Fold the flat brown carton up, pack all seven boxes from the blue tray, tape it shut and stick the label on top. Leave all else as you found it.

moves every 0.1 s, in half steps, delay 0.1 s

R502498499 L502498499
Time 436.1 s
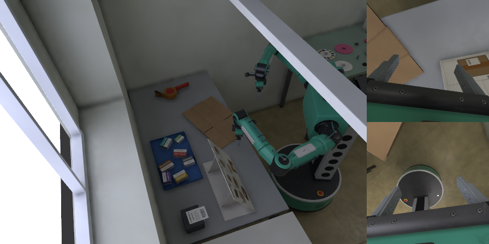C549 R607859625501600500513500599110e651819705 L562877536501600499487499401110e606834454

R502496499 L502496499
R502488499e497492499 L502488499e499490503
R502476499e497480499 L503476501e497478503
R502464499e497466499 L503464501e497468503
R504458500e497460499 L502456499e497462503
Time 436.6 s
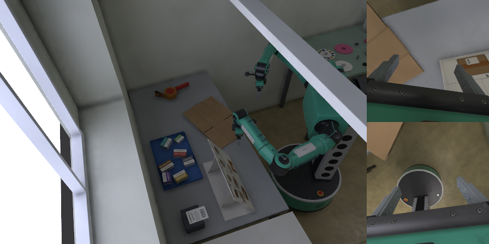C549 R607856625501600500513500599110e651814705 L562874536501600499487499401110e606830455

R503450501e497454499 L502448499e499454503
R502442499e499452498 L502440499e499450503
R502444499e498454496 L502446499e497454503
R502452499e497458499 L502452499e497458503
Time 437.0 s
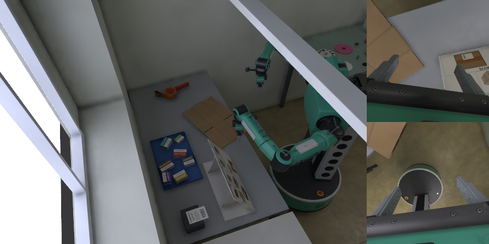C549 R607845625501600500513500599110e651804704 L562863536501600499487499401110e607820455

R502456499e497458499 L503458501e497460503
R502458499e497460499 L503458501e499460503
R503460501e497464499 L504460500e499462503
R503462501e497464499 L502460499e499462503
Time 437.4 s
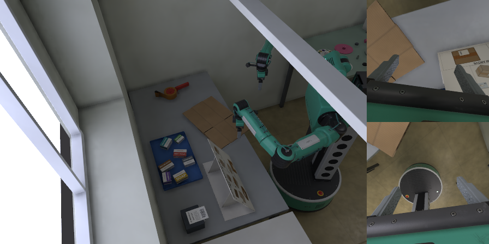C549 R607836625501600500513500599110e651796704 L562854536501600499487499401110e606811455

R502458499e497462499 L502458499e497462503
R502458499e497460499 L502458499e497462503
R502454499e497458499 L502456499e497460503
R502454499e497458499 L502454499e499458503
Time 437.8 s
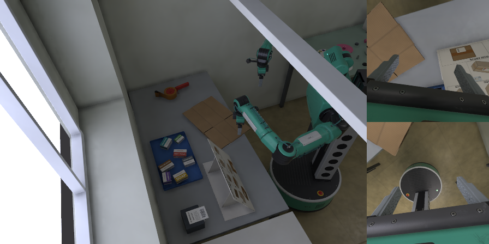C549 R607828625501600500513500599110e651787704 L562846536501600499487499401110e606803455

R504458498e497460499 L502456499e499460503
R504460500e497462499 L502458499e499462503
R503458501e497462499 L502460499e497462503
R502456499e497460499 L503458501e497460503
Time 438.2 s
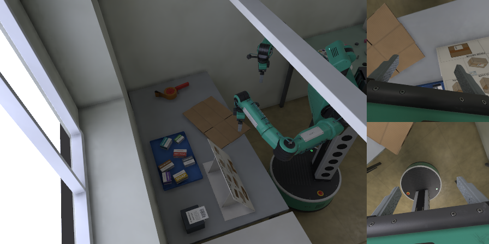C549 R607819625501600500513500599110e651779705 L562837536501600499487499401110e606794455

R502458499e497460499 L504456500e497458503
R502458499e497460499 L504456498e499460503
R502458499e497462499 L502458499e499462503
R502460499e497464499 L502462499e497464503
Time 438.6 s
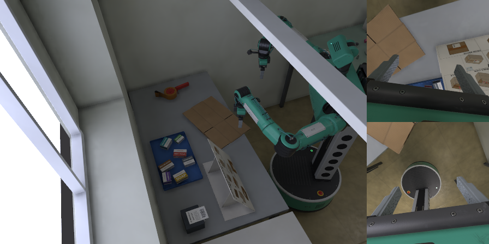C549 R607811625501600500513500599110e651770704 L562828536501600499487499401110e607785455

R502470499e496466500 L503470501e497466503
R503480501e496474502 L502480499e496474502
L502490499
hold
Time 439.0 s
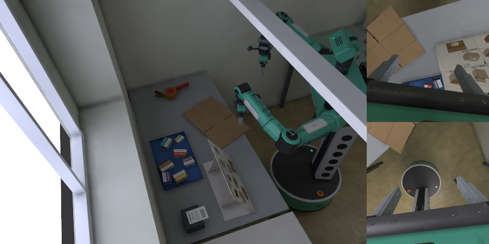C549 R607805625501600500513500599110e651764705 L562823536501600499487499401110e606780454

hold
hold
R504496498
hold
B505498502
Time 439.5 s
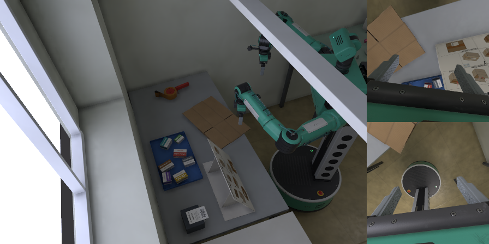C549 R607806625501600500513500599110e651765705 L562823536501600499487499401110e606780454

B513493507
B524488512
B533483516
B541480519
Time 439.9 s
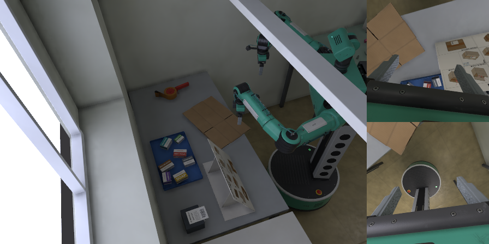C549 R600805626501600500510500599110e639765708 L557823536500600499489499401110e602780457

B547477523
B551475526
B555473528
B556473528
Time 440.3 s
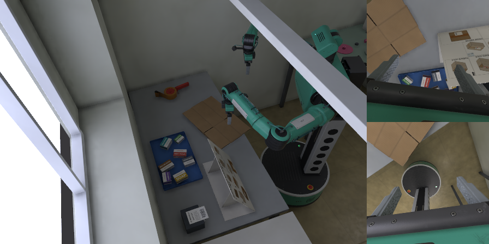C549 R577805630501600500504500600110e609765715 L540823537501600499496499400110e590780461

B556473527
B553474526
B548477524
B542479521
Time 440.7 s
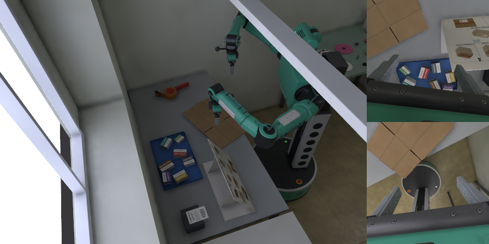C549 R550806633501600500496500600110e577765719 L521823538501600499504499400110e578780465

B534483517
B525487513
B516492508
hold
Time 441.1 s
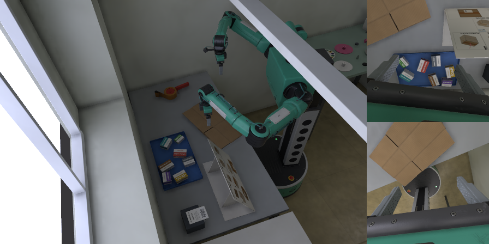C549 R535806633501600500491500600110e561765721 L511823537501600499508499400110e572780466

hold
L506496498
hold
hold
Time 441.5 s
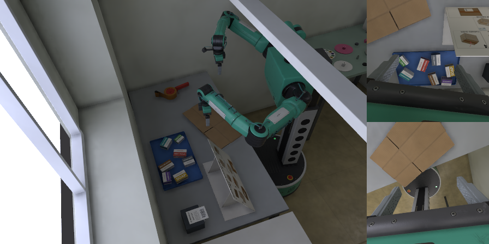C549 R536805633501600500491500600110e561765721 L511822536501600499508499400110e571780466

hold
hold
hold
hold
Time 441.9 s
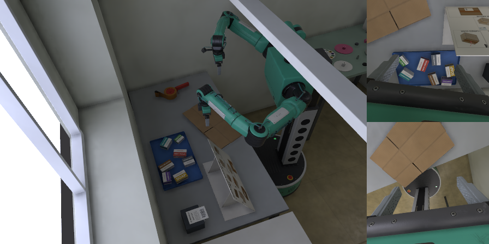C549 R535806633501600500491500600110e561765721 L510823536501600499508499400110e571780466

hold
hold
hold
R507500497499502498500
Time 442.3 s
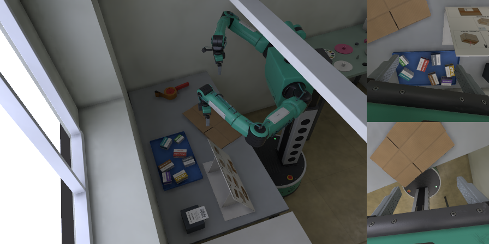C549 R535805633501600500491500600110e561765721 L510823536501600499508499400110e571780466

R514500492496504495500
R523500487494506490500
R529500482490510485500e499500498
R535500475488514481500e499498498
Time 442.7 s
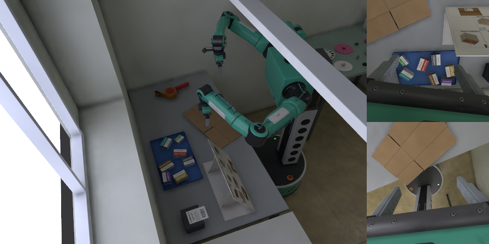C549 R538806631506600497494504600110e561765721 L510823536501600499508499400110e571780466

R544498471487518477500e499498498
R551496466486520471500e497502497
R558490461485524467500e497504499
R563484457484528461500e498500496
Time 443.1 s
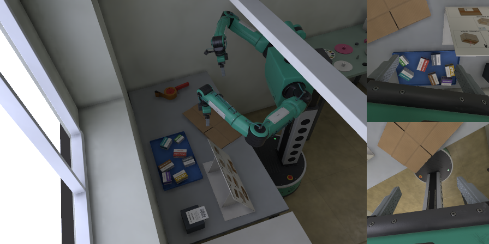C549 R546805624522596485509513599110e561765721 L510823536501600499508499400110e571780466

R566476454485530457500e497504499
R567468451486534450500e497504499
R568458449488538444500e497502499
R565448448492542438500e497502499
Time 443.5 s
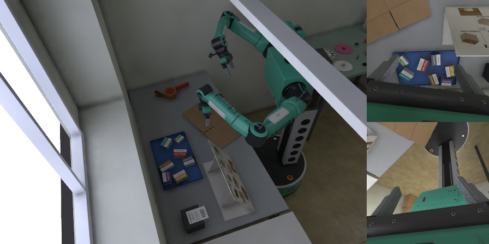C549 R559800614546583467537516592110e561764721 L510823536501600499508499400110e571780466

R563436447496544431500e497504499
R554426446499546423500e499502498
R541418447502546419500e499502498
R528412446507546415500e497504499
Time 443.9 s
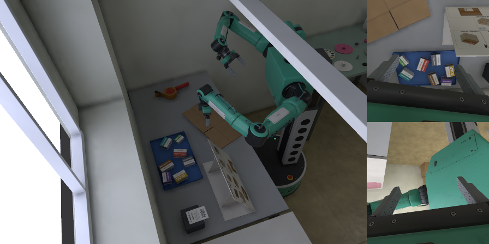C549 R571787603567553447566492575110e561764721 L510823536501600499509499400110e571780466

R513406447513544409500e496508500
R497406450515542403500e497506499
R479408453519540397500e497504499
R461416457522538394500e500502500
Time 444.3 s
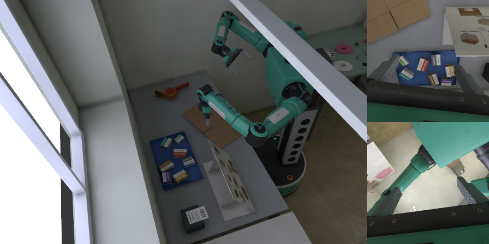C549 R571768592568512428563441551110e561764720 L510823536501600499509499400110e571780466

R445426460525534391500e498504501
R431440463526530388500e497506499
R420454468527526385500e497504499
R413474473526522384500e497504499
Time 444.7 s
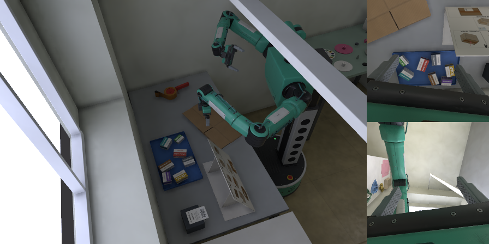C549 R559754584545479413507404528110e561764721 L510823536501600499508499400110e571780466

R410490476526520384500e497504499
R412508480524516383500e497504499
R417524486522514385500e499502498
R425540490521512388500e499500498
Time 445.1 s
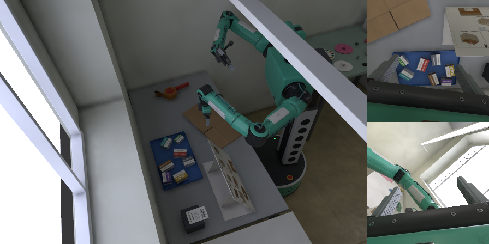C549 R540753580511470405434427516110e561765721 L510823536501600499508499400110e571780466

R432550493520510388500e497502499
R445560497517510392500e497504499
R456566498516508396500e497504499
R470568501514508402500e499500498
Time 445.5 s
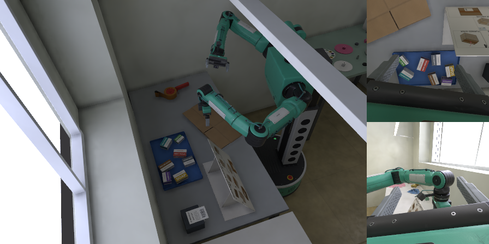C549 R526764579485483403401494516110e561765721 L510823536501600499508499400110e571780466

R481566501512508407500e498498496
R493564503512506413500e498498496
R501562502510506418500e497502497
R506554504509506427500e495506498
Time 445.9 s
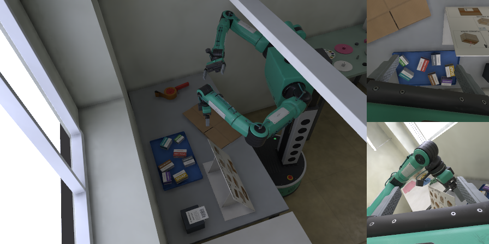C549 R521778579477504403419555522110e561764721 L510823536501600499509499400110e571780466

R512550504507504432500e495508498
R515542505507504439500e496508500
R517536504507504448500e496508500
R517528504506504457500e497506499
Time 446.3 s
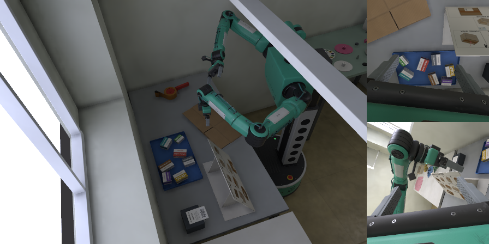C549 R523789580479519404454585526110e561764721 L510823536501600499508499400110e571780466

R517524504505502464500e497506497
R514516503504500472500
R510510503502500480500
R507504501502502488500
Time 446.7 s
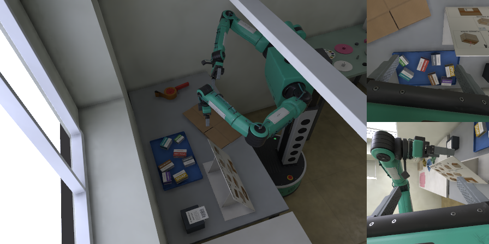C549 R526793580484526405476593529110e561764721 L510823536501600499509499400110e571780466

R504500500
R504498498500500500500
hold
hold
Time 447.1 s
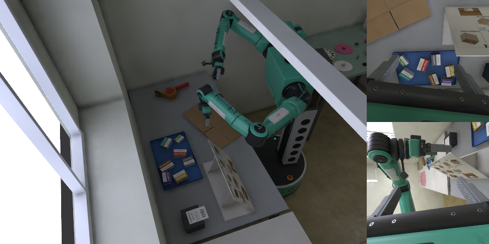C549 R526794580484527405480593530110e561764721 L510823536501600499508499400110e571780466

hold
hold
R506498500
R506496500
hold
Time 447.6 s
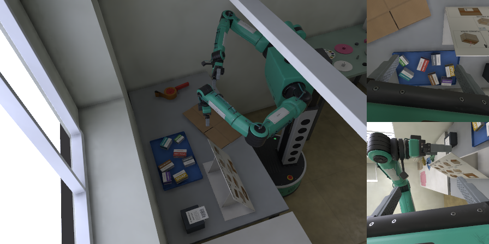C549 R526794580484526405480593529110e561763721 L510823536501600499508499400110e571780466

hold
hold
R482512552514496503500 L523532514500502500500
R462528602528492506500 L544564528497504499486
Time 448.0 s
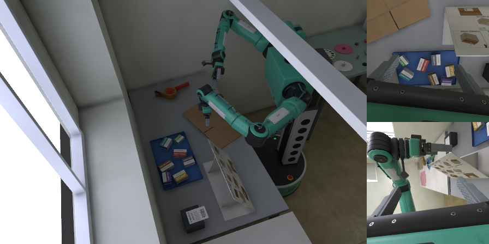C549 R525795583485530406479592533110e562766723 L512825537501600499508499400110e571781466

R449544631535490507500e543556564 L556582536
R452560627537488507500e538532547 L554580537497504499480
R456576615538488504500 L554582532499504498500
R462592602538488504500 L553582530499504498484
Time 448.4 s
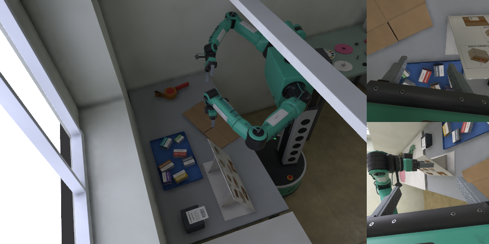C549 R516807610490552415472580553110e571775734 L523842544502600497505497400080e571789465

R464604592536486505500 L553582528498504496500e490534508
R468614586536486505500 L554580532497504497484e487532512
R473620578536486503500e488512492 L554578532497504499500e491534515
R477628570536486503500 L554580532499504498484
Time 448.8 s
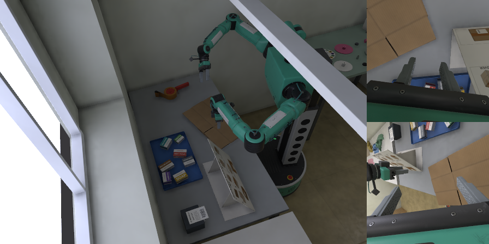C549 R509831628497572431464564568110e572779736 L534859550503600495502495400048e569796467

R478630558536484503500 L553580530499504498500
R482636552538484502500e462520470 L555584529499504498500
R486636545537484500500e453514459 L554580532499504498500
R490634539535484501500e451518455 L552578533497504499488
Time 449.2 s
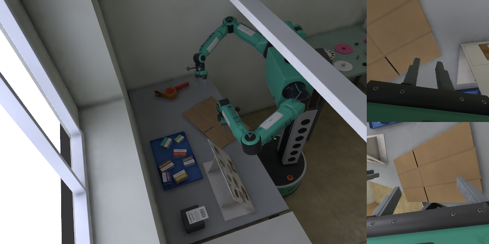C549 R505859640503587451455545577110e565783731 L544876557504600494499494400032e567805471

R492638533535482501500e446528446 L552580533497504499500
R493638531534482499500e443534439 L553580530499504498500
R495640526536482498500e442536431 L554582532499506498500
R498630520532484500500e447550433 L551576529
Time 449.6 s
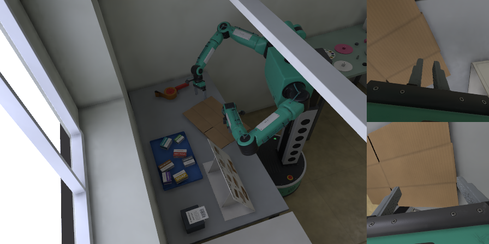C549 R504888646510596475445526580110e554789719 L555893563505600492496493400020e564816478

R498582512522490500500e467540455 L534548519499502498500
R502528504
L504500500
hold
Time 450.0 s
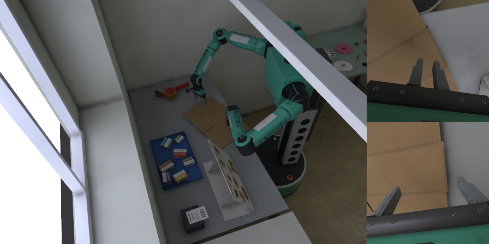C549 R503899648511598484442519579110e550794714 L559900566506600492495492400020e563820481

hold
hold
R499498498 L501498497
hold
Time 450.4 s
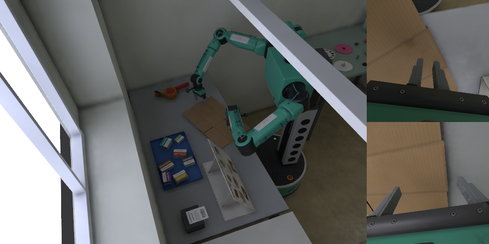C549 R503899648511598484442519579110e550794714 L559900566506600492495492400020e563820480

hold
hold
R506528493 L501530497
R508554488 L501560497
R509556490 L501562497
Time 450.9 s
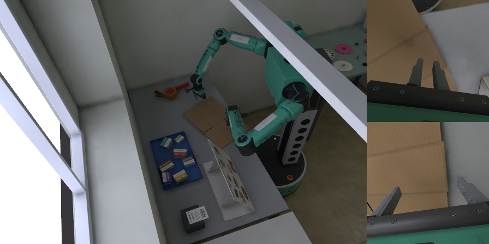C549 R504903647511598485442519579110e549797712 L559904566506599492495492400020e564824481

R504536494 L502540499e500516511
R503516497 L502518499e498504505
hold
hold
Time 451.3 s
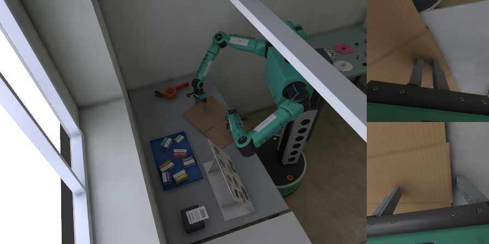C549 R504909646510598485442518579110e548800711 L559909566505600493495493400019e564825481

hold
R505502496 L504514498
R508500493 L504512498
R511500489 L504510498
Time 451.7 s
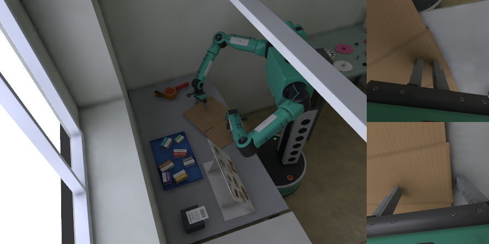C549 R504909646510599486442517580110e548799711 L559909566505600493495493400019e564825481

R514500486 L504508498
R515500483 L502506499
R515498483 L502504499
R513484488490498491500e505502507 L502502499
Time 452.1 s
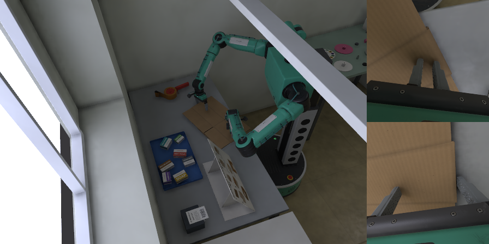C549 R506909644510598486442517580110e548799710 L559909566506600492495493400019e564825481

R509468490481498486500e511504517
R507454491475500480500 L503502501
R507448491471500477500
R507440491463500472500 L501502502
